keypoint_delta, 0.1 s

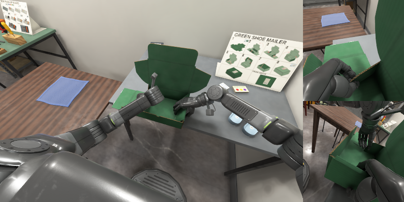R 172 594 360, -8 99 -10, -93 -4 37, 38, tips 16 31 122, 20 85 126, 4 85 126, -13 87 122, -28 85 110. L -26 585 465, 32 84 44, 94 -23 -24, 0, tips 19 -43 123, 21 -56 125, 4 -55 125, -12 -46 119, -28 -53 109. Base. Head 20 51. Camera 624, -1 79 61, 100 1 0

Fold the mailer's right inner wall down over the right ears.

R502499499481499509508498498t500520493i500486499m500492499r500497500l500500500 L500502500500500500501500500t504463477i499522489m501515492r500500500l500500500 B500500500 E501499
